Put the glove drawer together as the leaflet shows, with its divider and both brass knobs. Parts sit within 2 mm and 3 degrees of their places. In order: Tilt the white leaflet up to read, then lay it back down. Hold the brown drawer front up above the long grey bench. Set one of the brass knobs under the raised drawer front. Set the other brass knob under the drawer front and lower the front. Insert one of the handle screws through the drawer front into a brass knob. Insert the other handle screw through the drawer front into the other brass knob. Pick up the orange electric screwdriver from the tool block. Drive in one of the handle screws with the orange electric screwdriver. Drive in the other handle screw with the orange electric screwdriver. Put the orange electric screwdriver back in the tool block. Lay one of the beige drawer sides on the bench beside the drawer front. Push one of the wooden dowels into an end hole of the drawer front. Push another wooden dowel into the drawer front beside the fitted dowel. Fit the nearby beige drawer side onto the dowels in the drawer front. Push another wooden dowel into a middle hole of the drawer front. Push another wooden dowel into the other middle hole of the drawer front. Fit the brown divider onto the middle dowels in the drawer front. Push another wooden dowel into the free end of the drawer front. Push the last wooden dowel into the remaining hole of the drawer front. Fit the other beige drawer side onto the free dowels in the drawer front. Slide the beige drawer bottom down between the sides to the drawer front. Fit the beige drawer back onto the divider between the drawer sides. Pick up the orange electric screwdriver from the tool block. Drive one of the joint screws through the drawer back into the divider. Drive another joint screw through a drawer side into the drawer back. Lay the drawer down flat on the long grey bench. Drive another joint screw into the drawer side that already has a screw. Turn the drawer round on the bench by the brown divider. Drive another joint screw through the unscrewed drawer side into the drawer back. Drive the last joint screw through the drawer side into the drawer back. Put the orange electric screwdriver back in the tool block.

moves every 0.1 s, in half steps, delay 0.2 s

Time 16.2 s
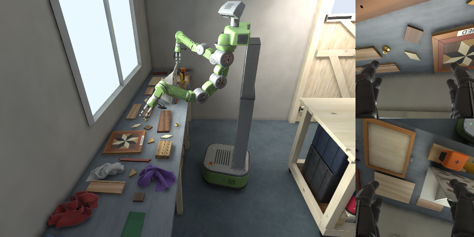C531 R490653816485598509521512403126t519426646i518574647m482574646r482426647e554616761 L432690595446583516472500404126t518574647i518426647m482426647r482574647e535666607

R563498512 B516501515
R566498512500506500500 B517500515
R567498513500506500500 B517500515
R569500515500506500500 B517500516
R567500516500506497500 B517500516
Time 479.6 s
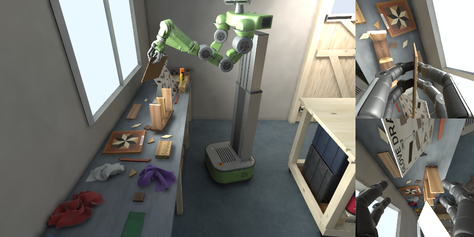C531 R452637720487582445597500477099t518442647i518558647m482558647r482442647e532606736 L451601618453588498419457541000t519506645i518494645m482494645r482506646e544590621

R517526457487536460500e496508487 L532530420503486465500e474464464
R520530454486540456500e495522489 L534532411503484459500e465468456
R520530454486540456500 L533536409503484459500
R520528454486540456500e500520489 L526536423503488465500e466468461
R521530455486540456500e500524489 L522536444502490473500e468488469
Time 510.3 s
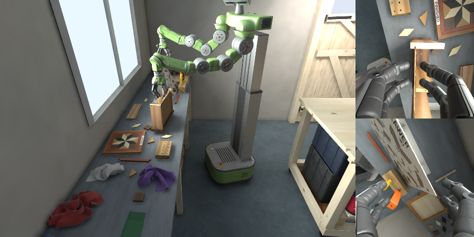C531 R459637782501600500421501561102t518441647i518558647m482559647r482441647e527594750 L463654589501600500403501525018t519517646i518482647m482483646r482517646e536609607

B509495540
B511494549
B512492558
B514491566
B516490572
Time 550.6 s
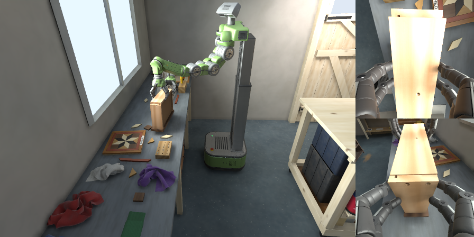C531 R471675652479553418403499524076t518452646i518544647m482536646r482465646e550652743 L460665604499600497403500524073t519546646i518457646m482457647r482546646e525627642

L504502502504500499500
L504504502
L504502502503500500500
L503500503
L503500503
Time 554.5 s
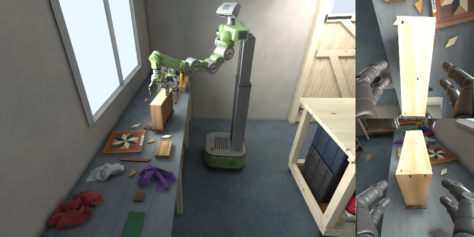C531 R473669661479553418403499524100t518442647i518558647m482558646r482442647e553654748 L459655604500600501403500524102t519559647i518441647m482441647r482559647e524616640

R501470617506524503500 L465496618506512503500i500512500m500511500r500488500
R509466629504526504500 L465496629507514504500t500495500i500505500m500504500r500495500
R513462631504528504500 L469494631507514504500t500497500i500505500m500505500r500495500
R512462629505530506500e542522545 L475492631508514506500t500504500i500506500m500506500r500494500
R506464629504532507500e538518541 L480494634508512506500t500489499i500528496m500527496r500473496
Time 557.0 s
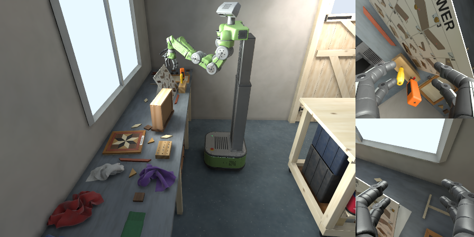C531 R454643820420554473468500595100t518442647i518558647m482558646r482442647e560649802 L480656765496599513429488570070t519543646i518457646m482457646r482542646e540623713

R503496497 L582524593490508493500e521498563
L578524583492508494500e519500559
L562518566493506496500e517498547
L547510547496504496500
L526506522
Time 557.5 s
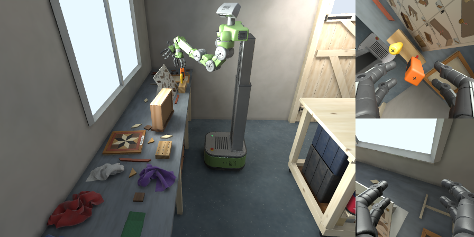C531 R454643823419552475470499595100t518442647i518558647m482558646r482442647e561650803 L500663790502600504434499575070t519543646i518457646m482457646r482542646e546621729

L510502505500502500500
hold
L502498496
hold
hold
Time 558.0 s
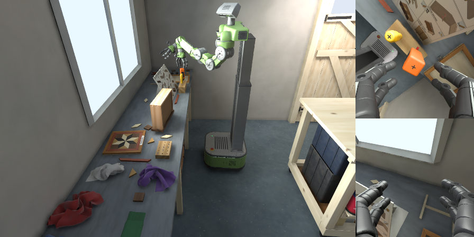C531 R454643823419552475470499595100t518442647i518558647m482558646r482442647e560650803 L504665795504600502435501576070t519543646i518457646m482457646r482542646e547620734

R503498497 L502498496
R502498496 L500500492
R502498493
hold
hold
hold
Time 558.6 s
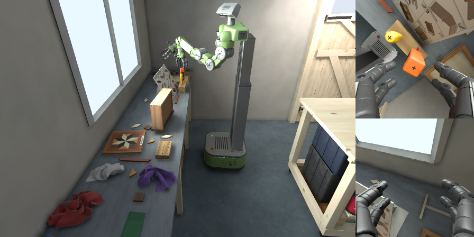C531 R454643823419552475470499595100t518442647i518558647m482558646r482442647e560650803 L504665794504600502435501576070t519543646i518457646m482457646r482542646e547621733

L502502496500486503500
L499508493498472504500
L500528492498464504500
L500550492496466504500
L503572494497478503500
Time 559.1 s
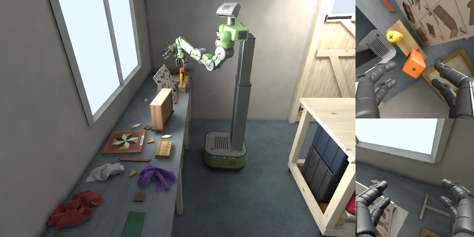C531 R454643823419552475470499595100t518442647i518558647m482558646r482442647e561651803 L503666794502600502428500570070t519543646i518457646m482457646r482542646e548621733

R501498499 L504584499
L506584500
L506574500
L504558499
L503544497
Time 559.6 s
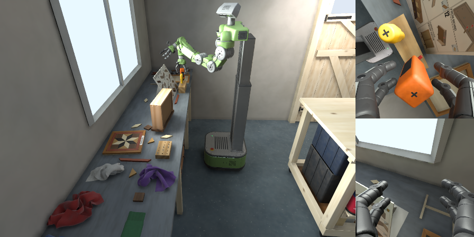C531 R454643823419552475470499595100t518442647i518558647m482558646r482442647e560650803 L503684793500600500418500557070t519543646i518457646m482457646r482542646e549633732

L503524497
L503508497
hold
hold
Lt500497500i500503500m500503500r500497500
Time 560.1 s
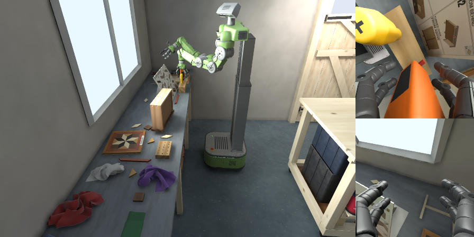C531 R454643823419552475470499595100t518442647i518558647m482558646r482442647e560650803 L504694794500600500418500557070t519543646i518457646m482457646r482542646e550638732

Lt500491500i500509500m500509500r500491500
Lt500488500i500512500m500512500r500488500
Lt500488500i500512500m500512500r500488500
Lt500488500i500512500m500512500r500488500
Lt500488500i500512500m500512500r500488500
Lt500488500i500512500m500512500r500488500
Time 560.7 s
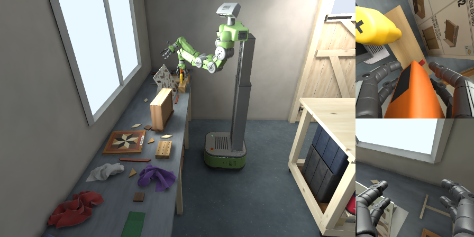C531 R454643823419552475470499595100t518442647i518558647m482558646r482442647e560650803 L504694794500600500418500557047t519531647i518468646m482468647r482532647e550638732

Lt500490500i500511500m500512500r500489500
Lt500494497i500511496m500513495r500488495
Lt500481489i500530484m500533483r500468483
Lt500470481i500542471m500545470r500456470
Lt500477488i500534480m500537479r500463479
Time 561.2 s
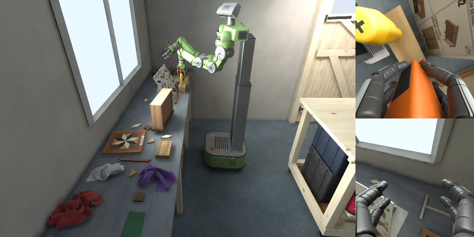C531 R454643823419552475470499595100t518442647i518558647m482558646r482442647e560650803 L504694794500600500418500557021t519518647i518481647m482478648r482520647e550638732

L500494497t499479489i500533481m500536480r500464480
L500480497
L500460497t499477488i500535479m500538478r500462478
L502438496t499474485i500539475m500542473r500458473
L503426497t499470482i500543470m500546468r500454468
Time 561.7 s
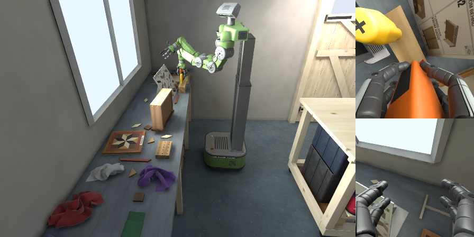C531 R454643823419552475470499595100t518442647i518558647m482558646r482442647e560650803 L504692794500600500418500557017t519516645i518483645m482480646r482519646e550638732

L503430497t499469480i500545467m500548465r500453465
L503436497
L501448499
L501454499
L503456497
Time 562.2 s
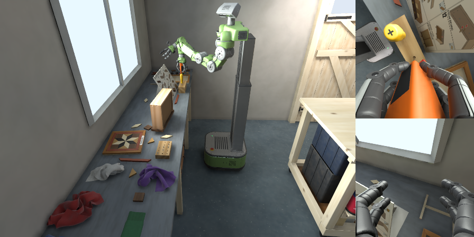C531 R454643823419552475470499595100t518442647i518558647m482558646r482442647e560650803 L504676794500600501418499557016t519515644i518483645m482481646r482518645e550629732

L503454497
L503452497
Re499498501 L504456496e493480507
L502470496
hold
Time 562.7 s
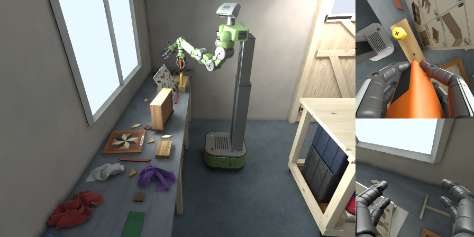C531 R454643823419552475470499595100t518442647i518558647m482558646r482442647e560650803 L504665794500600500418500557016t519515644i518483645m482481646r482518645e549621733

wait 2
Lt499470481
hold
R503488497e499492501 L504488496e499488501
R503474497e497478503 L504474496e499474501
R503458497e494466503 L503456497e497462503
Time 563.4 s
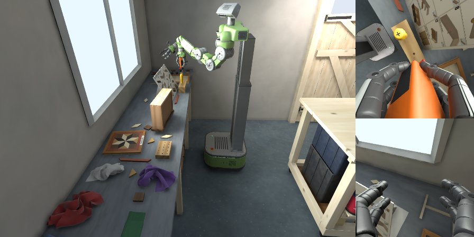C531 R454643823419552475470499595100t518442647i518558647m482558646r482442647e561650803 L504663794500600500418500557016t520515644i518483645m482481646r482518645e549620733

R504458496e494466503 L503456497e497460503
R503464497e496468501 L503460497e496464501
R502468496e496468501 L503466497e496468501
R502470496e499468501 L503468497e496470501
R503468497e499468501 L502468496e497470503
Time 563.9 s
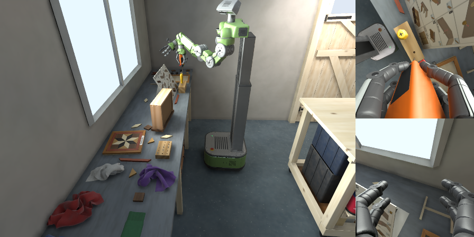C531 R454635823419552475470499595100t518442647i518558647m482558646r482442647e560643803 L504655794500600500418500557016t520515644i518483645m482481646r482518645e549612733

R503466497e499468501 L502466496e497468503
R503464497e497468503 L503464497e497466500
R503470497e499470501 L504468496e497468500
R503470497e499470501 L504466496t498470482i501545467m501548465r501453465e497468500
R503468497e499468501 L503466497e496468501
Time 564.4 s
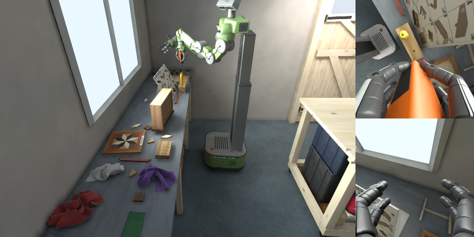C531 R454626823419552475470499595100t518442647i518558647m482558646r482442647e560635803 L504647794500600500418500557016t520515644i518483645m482481646r482518645e549604733

R503466497e499468501 L503466497e496468504
R503468497e499468501 L502468496e496470501
R503476497e500474500 L502474496e497474500
Re501484499 Le497484500
L504496496
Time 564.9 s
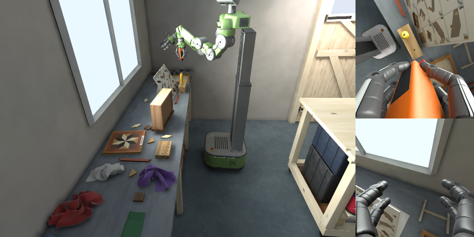C531 R454619823419552475470499595100t518442647i518558647m482558646r482442647e560627803 L504639794500600500418500557016t519515644i518483645m482481646r482518645e549596733

Re499498501 Le499498501
R502496496
hold
B500501500
B497506499
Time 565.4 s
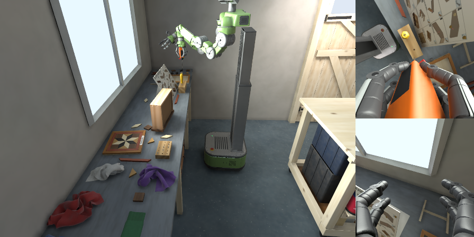C531 R453618823419552475470499595100t518442647i518558647m482558646r482442647e561625803 L504638794500600500418500557016t519515644i518483645m482481646r482518645e549594733

Li501545467m501548465r501453465 B493515497
Li501545467m501548465r501453465 B489525495
Li501545467m501548465r501453465 B486533494
Li501545467m501548465r501453465 B482541493
Li501545467m501548465r501453465 B479548492
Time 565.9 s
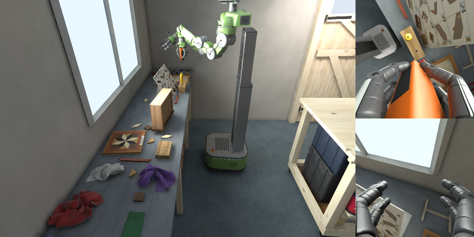C531 R456618818418552475471500596100t518442647i518558647m482558646r482442647e563625797 L506638789500600500419500558016t519515644i518483645m482481646r482518645e551595728

Lt498471483i501545467m501548465r501453465 B477554490
Li501545467m501548465r501453465 B475559489
Li501545467m501548465r501453465 B473563488
Li501545467m501548465r501453465 B472565488
Li501545467m501548465r501453465 B472566488
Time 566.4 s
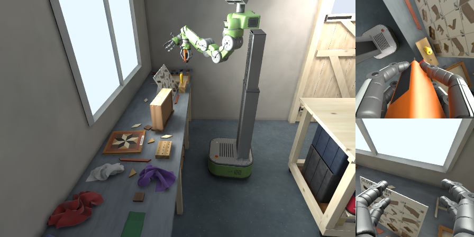C531 R467618794418552478474499597100t518442647i518558647m482558646r482442647e572625772 L516638763500600500421500561016t519515644i518483645m482481646r482518645e558595703

Li501545467m501548465r501453465 B472566488
Li501545467m501548465r501453465 B472565488
R501498499 Li501545467m501548465r501453465 B473563489
Li501545467m501548465r501453465 B475559490
Li502545467m501548465r501453465 B478553491
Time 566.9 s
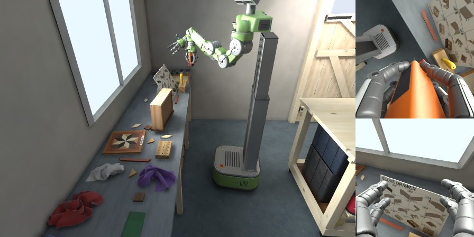C531 R480617764417552482479499598100t518442647i518558647m482558646r482442647e584625738 L527638731500600500423500564016t519515644i518483645m482481646r482518645e566594670

Li502545467m501548465r501453465 B480546491
Li502545467m502548465r501453465 B483540492
Li502545467m502548465r502453465 B486532494
Li502545467m502548465r502453465 B490523496
Li502545467m502548465r502453465 B494514498
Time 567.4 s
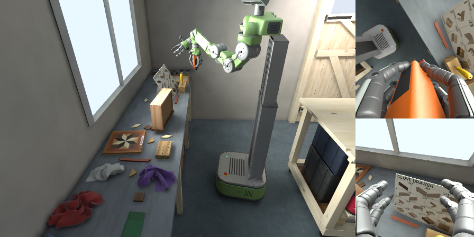C531 R488617742416552485482499598100t518442647i518558647m482558646r482442647e591625712 L534638707500600501425500567016t519515644i518483645m482481646r482518645e572594644

Li502545467m502548465r502453465
Li502545467m502548465r502453465
Li502545467m502548465r502453465
Li502545467m502548465r502453465
Li502545467m502548465r502453465
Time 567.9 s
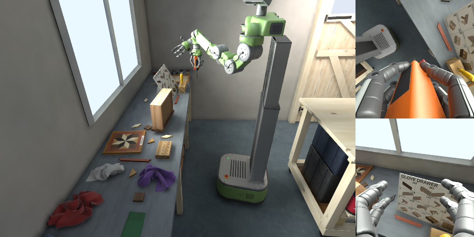C531 R489618737416552485482499598100t518442647i518558647m482558646r482442647e593625705 L535638702500600500426500567016t519515644i518483645m482481646r482518645e573594637

Li502545466m502548464r502453464
Li502545466m502548464r502453464
Li502545466m502548464r502453464
Li502545466m502548464r502453464
Li502545466m502548464r502453464
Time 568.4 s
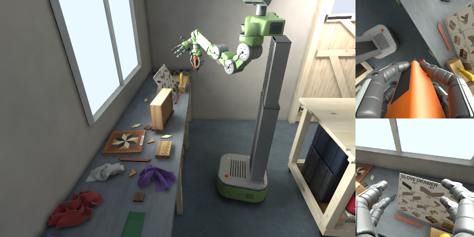C531 R489617737416552485482499598100t518442647i518558647m482558646r482442647e593625705 L536638702500600500426500567016t519515644i518483645m482481646r482518645e573594637

Li502545466m502548464r502453464
L494500479500496500500i502545466m502548464r502453464
Re499498501 L483508450499490499500i502545466m502548464r502453464e491526476
L470516418499482499500i502545466m502548464r502453464
L458522397497476500500i502545466m502548464r502453464
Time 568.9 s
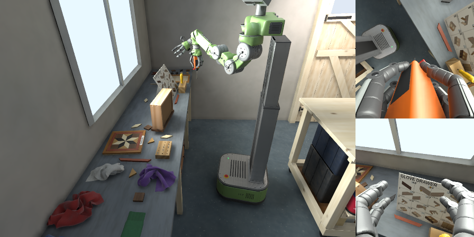C531 R489618738416552485482500598100t518442647i518558647m482558646r482442647e593625705 L534638701500600500424500565016t519515644i518483645m482481646r482518645e573595636

L451522384496472498500i502545466m502548464r502453464
L452524375496472498500i502545466m502548464r502453464
L453526374496470498500i502545466m502548464r502453464
L456526374497470500500i502545466m502548464r502453464
L456526374497470500500i502545466m502548464r502453464
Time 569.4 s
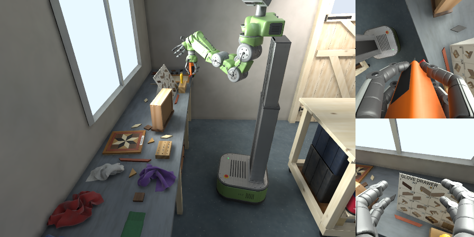C531 R489617737416552485482499598100t518442647i518558647m482558646r482442647e593625705 L523645673501600499412502547016t519515644i518483645m482481646r482518645e571603620

L456526371497470500500i502545466m502548464r502453464
L456526371499470499500i502545466m502548464r502453464
L456526371499470499500i502545466m502548464r502453464
L454526373500472500500i502545466m502548464r502453464
L456528374499472501500i502545466m502548464r502453464
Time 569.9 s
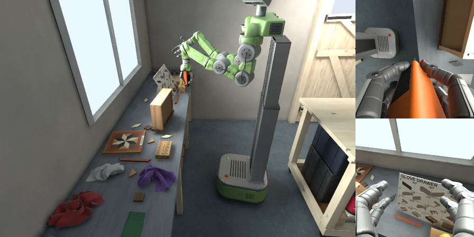C531 R489617738416552485482499598100t518442647i518558647m482558646r482442647e593625705 L511652641502600499403503522016t519515644i518483645m482481646r482518645e572610602

L457526373499470501500i502545466m502548464r502453464
L460524373499470501500i502545466m502548464r502453464
L460522373499472501500t498471484i502545466m502548464r502453464
L460522373499472501500i502545466m502548464r502453464
L459522374499470501500i502545466m502548464r502453464
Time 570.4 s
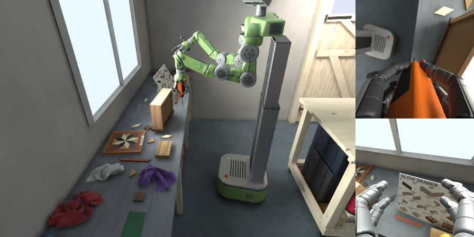C531 R489617738416552485482499598100t518442647i518558647m482558646r482442647e593625705 L499660609502600499400502496016t519515644i518483645m482481646r482518645e570615589

L460522373499470501500i502545466m502548464r502453464
L460522373500470500500i502545466m502548464r502453464
L461522374499470501500i502545466m502548464r502453464
L461522374499470501500i502545466m502548464r502453464
L460524376500470503500i502545466m502548464r502453464
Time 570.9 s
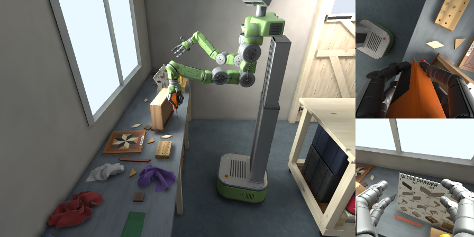C531 R489617737416552485482499598100t518442647i518558647m482558646r482442647e593625705 L488666576503600500405503470016t519516645i518483645m482481646r482518645e563618578

L460522376498470504500i502545466m502548464r502453464
L464522374498470504500i502545466m502548464r502453464
L470520383497472506500i502545466m502548464r502453464
L475520397497476506500i502545466m502548464r502453464
L484524430497484506500i502545466m502548464r502453464
